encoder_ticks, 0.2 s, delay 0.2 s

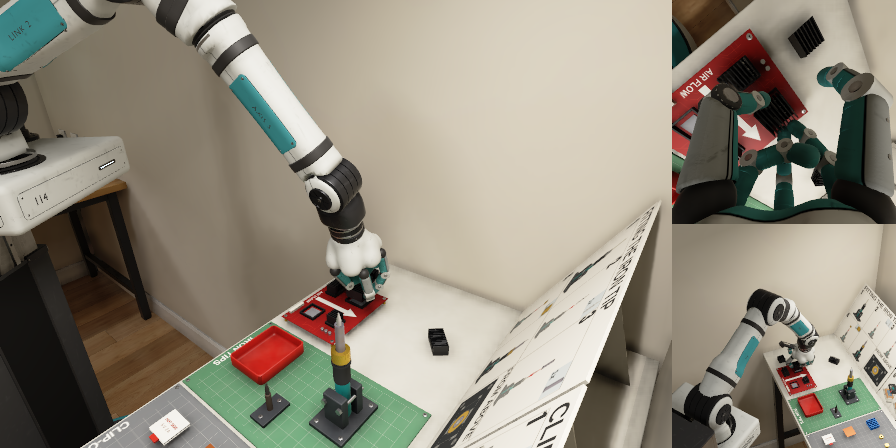R joints 2 55 91 35 28 4, 675 50 865, 17 27 -95, 81 -58 -2, 27, tips 0 -39 146, 66 -21 147, 7 10 146, -7 10 146, 20 7 93. Torso joints 781. Base. Camera 692 -627 1324, -9 90 -42, 100 8 -5
2068,2673,3084,2444,2371,2095,27,0,-39,146,66,-21,147,7,10,146,-7,10,146,20,7,93,781,0,0,2048

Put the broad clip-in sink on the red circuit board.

2067,2683,3074,2434,2374,2106,12,0,-30,144,66,-21,147,4,4,143,-4,4,143,20,7,93,781,0,0,2048
